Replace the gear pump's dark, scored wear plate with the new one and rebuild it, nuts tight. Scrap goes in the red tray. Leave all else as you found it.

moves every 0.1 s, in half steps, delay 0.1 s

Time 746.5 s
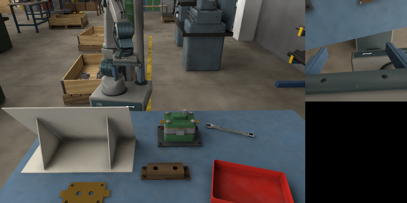C530 R469606485499600500401499515110e444522566

hold
B495500500
B482500500
B466500500
B453500500
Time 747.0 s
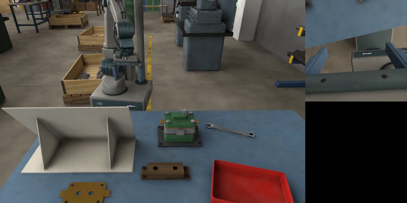C530 R470606491499600500401499515110e445522572

B447500500
B449500499
B458500499
B473500499
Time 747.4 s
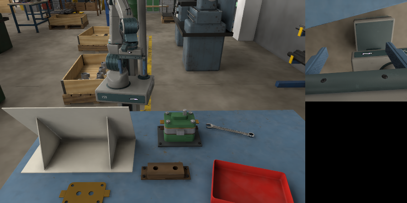C530 R473606512499600499401499515110e448522593

B489500501
B499500506
B502500516
B501500527
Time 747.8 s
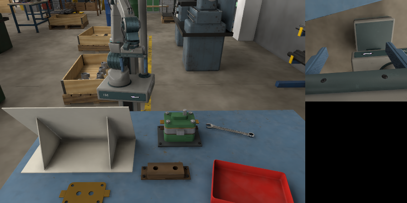C530 R476606515499600500401499513110e449522595

B500500538
R501500501 B500500546
B500500555
B500500562
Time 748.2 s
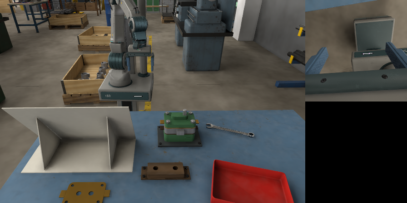C530 R486606520499600500400499501110e450522596

B500500569
B500500574
B500500579
R501500501 B500500582
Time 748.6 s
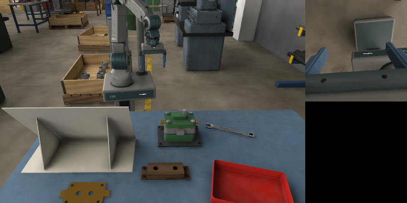C530 R503606530499600499402499480110e452522598

B500500585
B500500586
B500500586
B500500584
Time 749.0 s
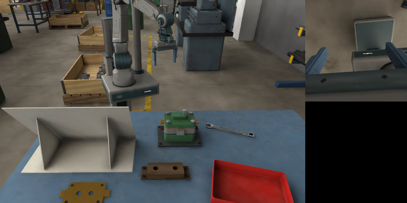C530 R519606547499600499410499457110e453522600

B500500581
B500500577
B500500572
B500500565
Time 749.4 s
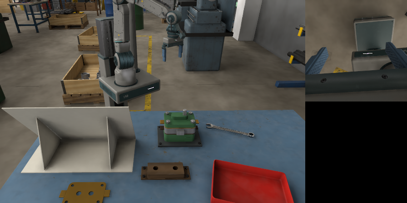C530 R530606566500600499422499438110e454522602

B500500558
R500500497 B500500549
B500500540
B500500531
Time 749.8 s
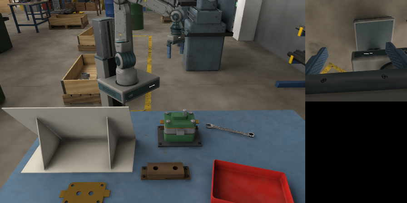C530 R535606579500600499432499427110e455522604

B500500521
B500500511
R499500499 B503500503
B513500499
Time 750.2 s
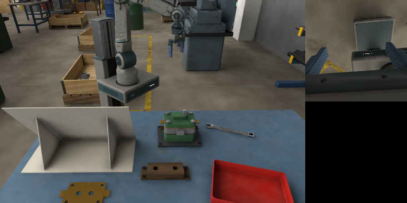C530 R536606582500600499435499424110e455522604

B526500499
B540500499
R503500497 B551500499
B559500499
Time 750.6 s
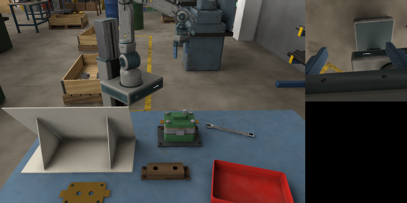C530 R547606572500600499435499424110e466522594

B564500500
B566500500
B565500500
B562500500
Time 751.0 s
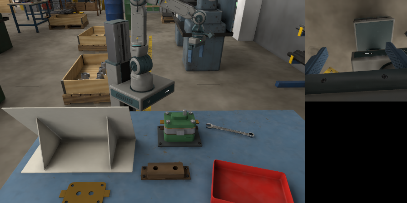C530 R568606554500600499435499424110e486522577

B556500500
B546500500
B535500500
B522500500
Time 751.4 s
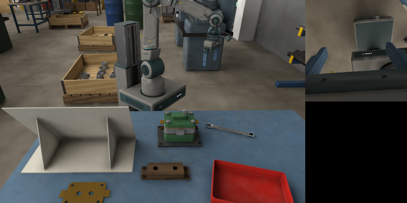C530 R584606540500600499435499424110e501522563

hold
hold
hold
hold
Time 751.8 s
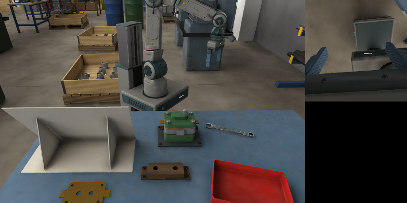C530 R584606540500600499435499424110e503522562

hold
hold
R489502476
R475504450
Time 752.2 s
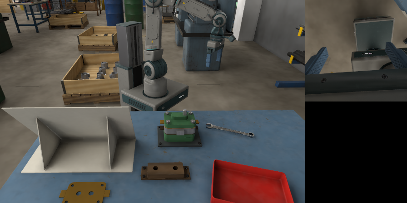C530 R584606538500600499435499424110e503522562

R461504424
R454504410
R451506402
R450506401500500500500
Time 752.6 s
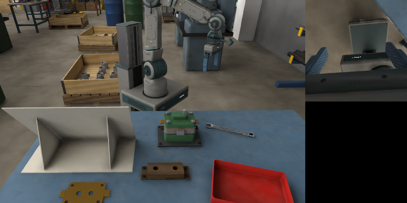C530 R573607518500600500435500424110e501522562

R451506402
R452506400
R452506400
R450506401499504499500
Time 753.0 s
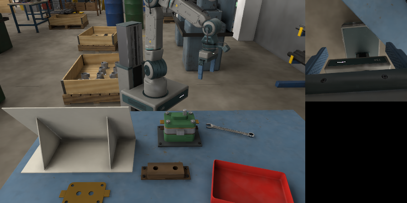C530 R564608500500600500435500424110e503522558

R450506401500518500500
R451506402499538501500
R453506403499568501500
R454504407500592500500
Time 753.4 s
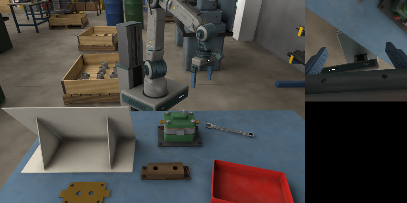C530 R553610480500600500417500445110e507522549

R457504416500604500500
R464506427500608500500
R468504436499610501500
R470504441500610500500
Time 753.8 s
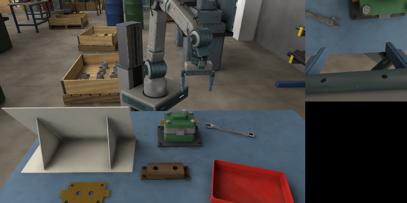C530 R545610464500600500402500519110e509523539

R473504443500610500500
R475504450501612501500
R476502454501612501500
R478502456500608500500
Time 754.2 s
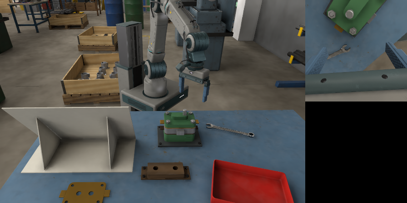C530 R539611452500600501454499589110e511524532

R481502461499594501500
R487502472500574500500
R495500485500544500500
R497500494
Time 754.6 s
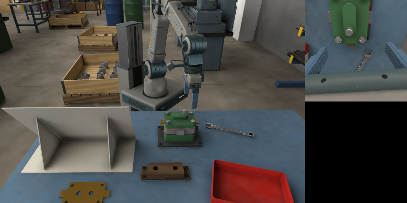C530 R537611447500600500497500600110e513525527

hold
hold
R506498508499530501460
R512498519499560501460
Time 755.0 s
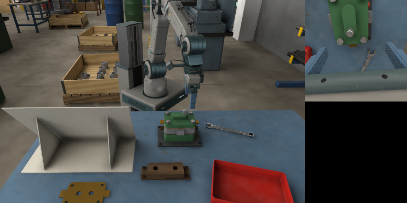C530 R537612448500600500505500600105e513525528

R515504525499574501460
R512518522499570501460
R506542514500544500461
R502560507500518500500
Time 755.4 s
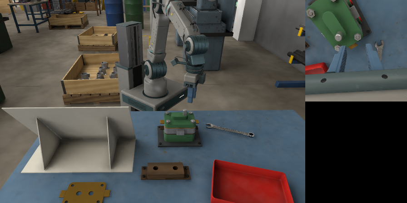C530 R539617452499600499549501587026e513525530

R499570501e506508473
R500566500
R500550500
R500534500
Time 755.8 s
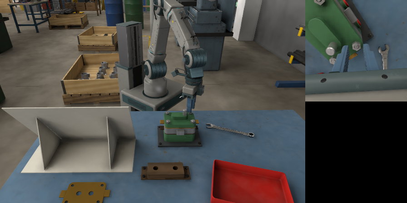C530 R539629452499600500549501587026e515526525

R500516500
R499506499500500500474
R500500500
hold
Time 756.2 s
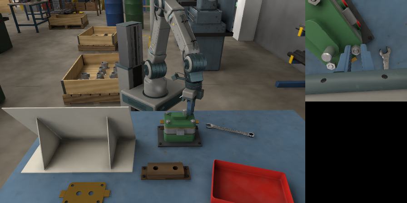C530 R539631452499600499549501587016e516527524

hold
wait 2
R499500499500452500500
R499500499500404500500
R500500500500382500500
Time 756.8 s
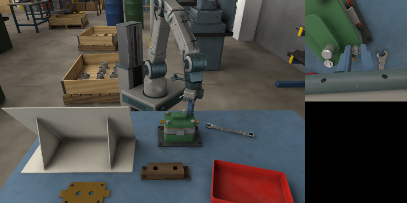C530 R539631452499600499508501600016e515527524

R500500500500380500500
R500500500500380500500
R500500500500380500500
R500500500500380500500
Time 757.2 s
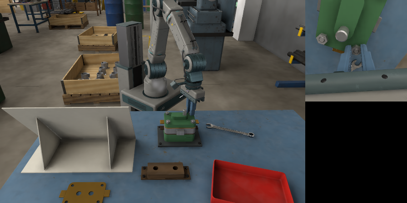C530 R540631452500600499430500571016e513527523

R499500501500380500500
R499500501501382501500
R499500501501382501500
R499500501501380501500e483502492
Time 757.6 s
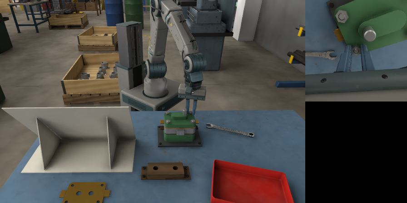C530 R540631452500600500400500493016e511527522

R497500503500380500500
R497500503500380500500
R497500503501380501500
R497500503501380501500
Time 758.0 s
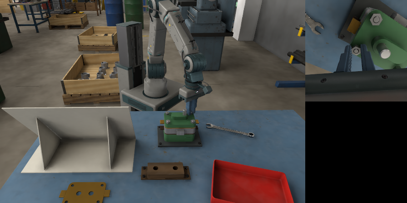C530 R540631452500600500440500420016e508527521

R497500503501380501500
R496500502501380501500
R496500502500382500500
R496500502500382500500
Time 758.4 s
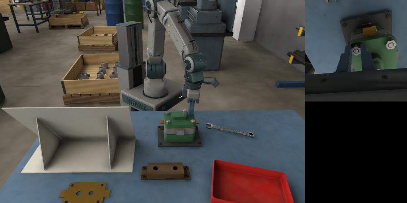C530 R540631452500600500521500402016e506528520

R496500502500380500500
R496500502500380500500e480502490
R497500500500380500500
R497500500500380500500
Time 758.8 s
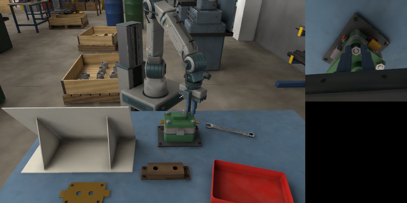C530 R540631452499600500583501444016e502528518

R497498500499388501500
R497500500499430501500
R497500500500472500500
hold
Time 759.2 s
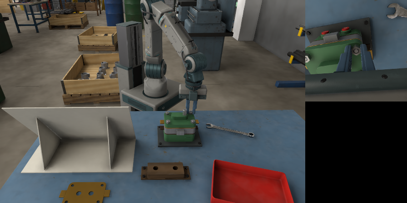C530 R540630452499600500600501494016e500528517

hold
R497500500500502500510
R497500500500502500508
hold
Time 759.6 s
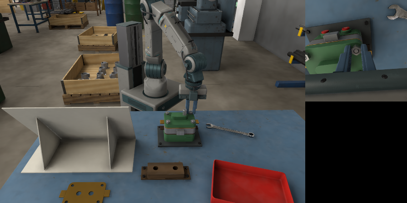C530 R539630452499600500600501494024e500528518

hold
R501500499500508500500
R501498499500548500500
R500500500500594500500
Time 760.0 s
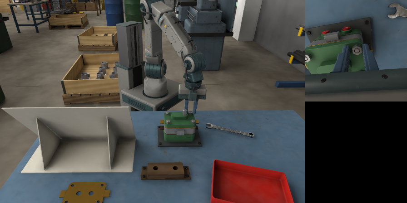C530 R539630452499600500596501472024e501528518

R500500500499616501500
R500500500501620501500
R500498500500622500500
R500500500500622500500
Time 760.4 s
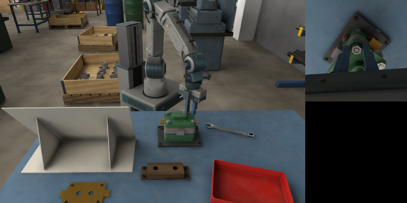C530 R539630452499600500540500408024e505527519

R501500501500622500500
R500500500500622500500
R500500500500620500500e507500504
R500500500500620500500
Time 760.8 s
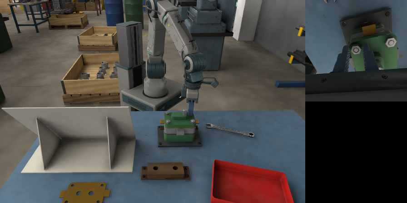C530 R540630452500600500466500406024e507527521

R499500499500622500500
R500498500500622500500
R501500501500620500500
R500500500500620500500
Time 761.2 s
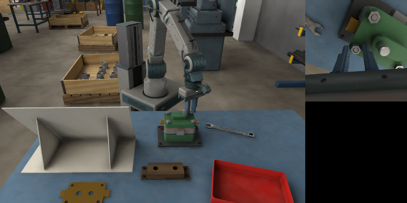C530 R540630452500600500406500466024e510527522

R500500500500622500500
R500500500500622500500
R500500500500620500500
R500500500500620500500
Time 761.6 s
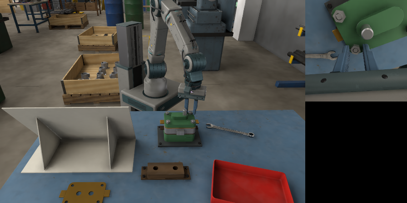C530 R539630452499600499419500559024e512527523

R500500500500622500500
R500500500500622500500
R499500499500622500500e504500501
R500500500500620500500
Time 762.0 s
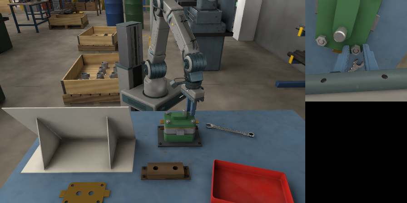C530 R539630452499600499494500600024e514527524

R499500499500620500500
R500500500500614500476
R500500500500574500500
hold
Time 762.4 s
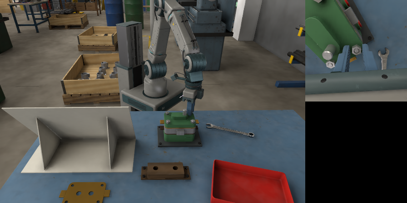C530 R539630452499600500554501584016e516527524

R499500499499504501500
R499500499499492501500
R499500499500452500500
R499500499500408500500
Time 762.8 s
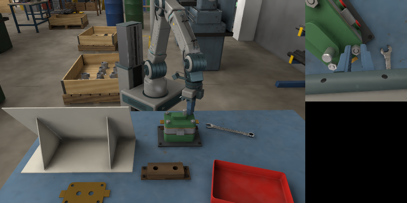C530 R539630452499600500544501590016e516527524

R500500500500382500500
R500500500500378500500
R500500500500378500500
R500500500500378500500
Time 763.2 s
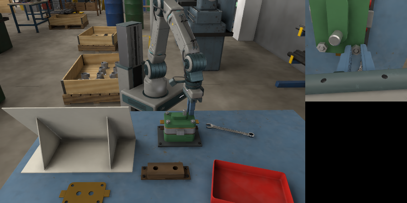C530 R539630452499600499451500587016e514527524

R500500500500378500500
R499500501500380500500e483500492
R499500501500380500500
R499500501501378501500
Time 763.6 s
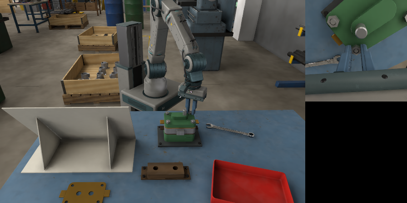C530 R540630452500600499402500519016e511527523

R499500501501378501500
R497500503501380501500
R497500503501380501500
R497500503501378501500
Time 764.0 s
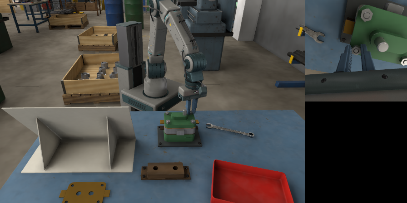C530 R540630452500600499416499446016e509527522

R497500503501378501500
R497500503501378501500
R496500502501378501500
R496500502501380501500
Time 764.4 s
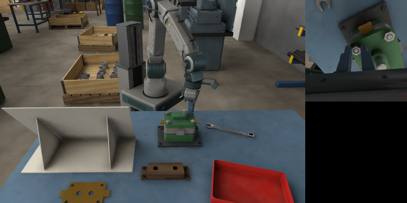C530 R540630452500600500488500401016e507527521

R496500502501380501500e481504491
R496500502501378501500
R496500502500378500500
R497500500500380500500
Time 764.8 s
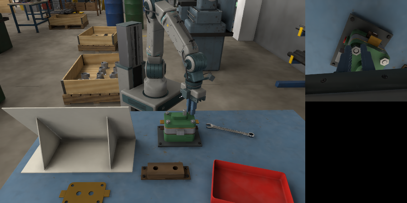C530 R540630452499600500568500427016e503528519

R497500500501380501500
R497500500501386501500
R497500500500426500500
hold
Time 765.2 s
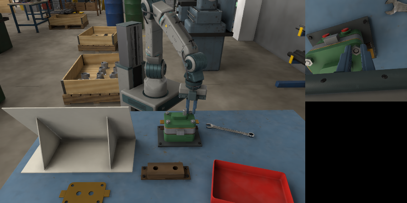C530 R540630452499600500600501493016e501528518

hold
hold
R497500500500500500510
R497500500500500500508
hold
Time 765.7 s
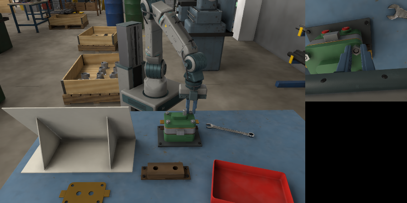C530 R539630452499600500600501494026e500528518

hold
R501500499500528500500
R501500499500574500500
R500500500500608500500
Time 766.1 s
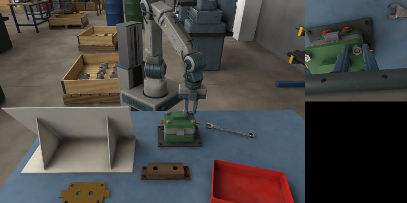C530 R539630452499600500596501471024e502528518

R500500500500620500500
R500498500500620500500
R500498500501620501500
R500500500501622501500
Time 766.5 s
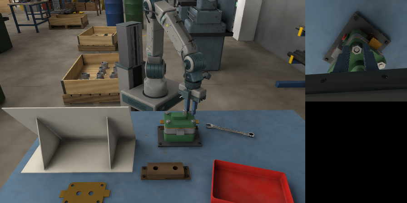C530 R539630452499600500540501409024e505527520

R500500500500622500500e509498502
R500500500499620501500
R500500500499620501500
R501500501500622500500
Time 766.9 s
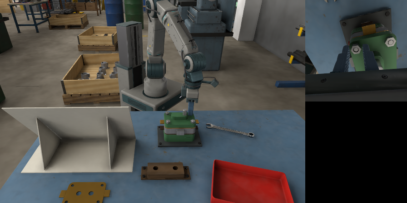C530 R539630452499600500456499410024e508527521

R500500500500622500500
R500500500500622500500
R501500499500620500500
R500500500500620500500
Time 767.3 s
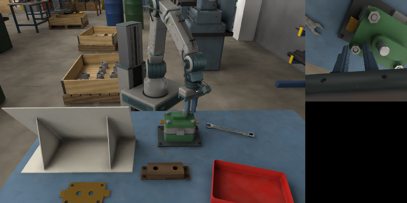C530 R540630452499600500406499466024e510527522

R499500499500622500500
R500500500500622500500
R500500500500622500500
R500500500500620500500e503500503
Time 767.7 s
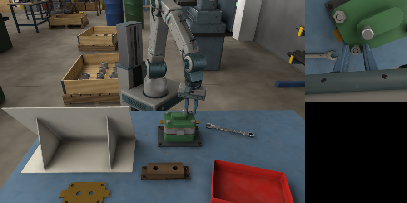C530 R540630452499600500420500559024e513527523

R500500500500620500500
R499500499500622500500
R500500500499622501500
R500500500499622501500
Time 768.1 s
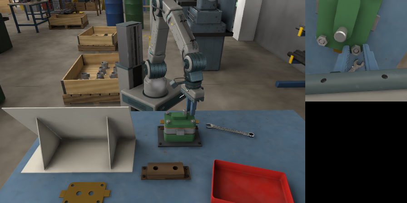C530 R539630452499600500494500600024e514527524

R500500500500620500500
R500500500500594500476
R500500500500548500500
R499500499497514500500
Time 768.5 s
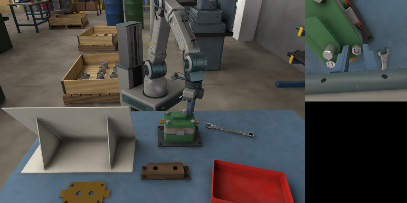C530 R539630452499600500554501584016e516527524

hold
R499500499500474500500
R499500499500428500500
R500500500500394500500
